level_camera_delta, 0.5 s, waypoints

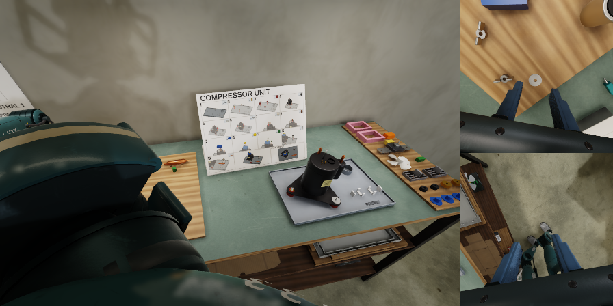R 471 274 -105, 0 100 -1, 12 -1 -99, 48. L -536 483 443, 1 100 0, -67 1 -74, 42. Base. Head 48 41. Camera 552, 0 66 75, 100 0 0

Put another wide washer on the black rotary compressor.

R500501500 L501548502500500500500 B500500500
